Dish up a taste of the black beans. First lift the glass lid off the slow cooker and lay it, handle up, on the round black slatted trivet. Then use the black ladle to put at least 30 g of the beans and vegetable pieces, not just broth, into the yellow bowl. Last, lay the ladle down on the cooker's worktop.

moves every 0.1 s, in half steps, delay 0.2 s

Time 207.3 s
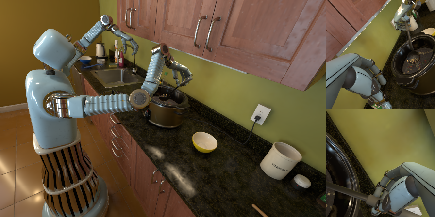C531 R535581466519593469576506564016t516572627i524604627m506603626r488603622l472601606e482582400 L440559538500600500401500511045t516442627i525380627m506379627r489379623l473376606e351564535

R499500498
hold
hold
hold
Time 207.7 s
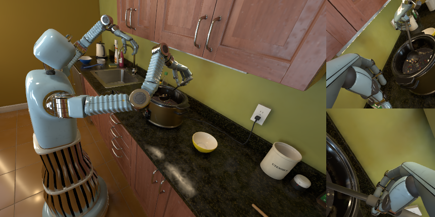C531 R535581466519593469576506564016t516572627i524604627m506603626r488603622l472601606e482582400 L440559538500600500401500511045t516442627i525380627m506379627r489379623l473376606e351564535

R500498500501500502500
hold
R497498499
R497498499
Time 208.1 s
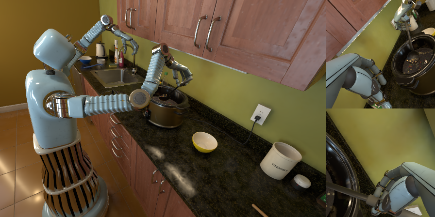C531 R535581466519593469576506564016t516572627i524604627m506603626r488603622l472601606e482582400 L440559538500600500401500511045t516442627i525380627m506379627r489379623l473376606e351564535

hold
R502498495503500501500l499499499
R503498486508500503500
R505496476514502507500
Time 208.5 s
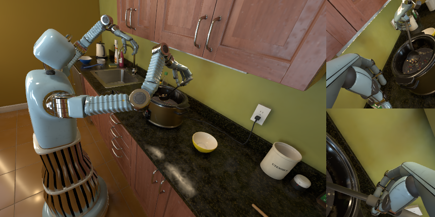C531 R535581466519593469576506564016t516572627i524604627m506603626r488603622l472601606e482582400 L440559538500600500401500511045t516442627i525380627m506379627r489379623l473376606e351564535

R506496469517502510500
R506498464518502512500
R508500464520502511500
R509498461520504511500
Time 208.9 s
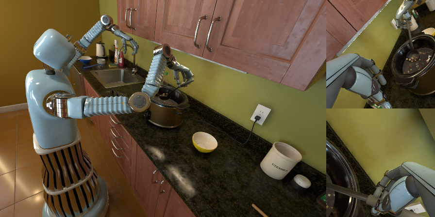C531 R536581462514596477577504564016t516572627i524604627m506603626r488603622l472601606e482584396 L440559538500600500401500511045t516442627i525380627m506379627r489379623l473376606e351564535

R509494455518506512500
R506488454515508513500
R505484452512508512500
R505482452510508509500r500498500
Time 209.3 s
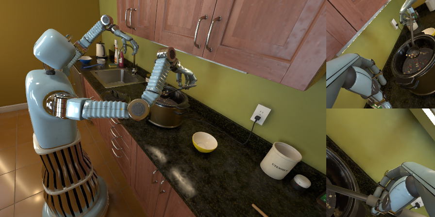C531 R538580454506599491578501562016t516572627i524604627m506603626r488602622l472601605e483588387 L441559538500600500401500511045t516442627i525380627m506379627r489379623l473376606e351564535

R505482452508510509500
R504484459506508508500t503513495i499487496l501499501
R501486471505506507500
R499492483m500498500r500498500
